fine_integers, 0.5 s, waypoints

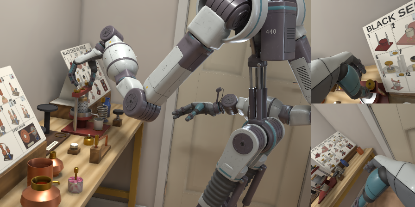R 389 -166 68, 37 83 -42, 87 -46 -16, 119, tips 21 -14 152, 30 130 154, 6 130 154. L 712 212 211, 1 -1 -100, -57 -82 0, 46, tips 20 -22 154, 34 -89 155, 9 -88 155. Base. Camera -663 1419 634, 59 -76 -26, -77 -63 11
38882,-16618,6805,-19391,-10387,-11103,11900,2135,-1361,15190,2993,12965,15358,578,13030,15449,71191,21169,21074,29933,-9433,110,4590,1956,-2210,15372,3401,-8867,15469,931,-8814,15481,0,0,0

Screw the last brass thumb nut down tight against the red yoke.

39017,-16611,6822,-19397,-10384,-11096,11900,2124,-1353,15192,2996,12954,15362,572,13022,15453,74619,20585,21022,29951,-9432,94,3634,2385,-3197,15324,3401,-8884,15466,934,-8806,15485,-7,-9,4
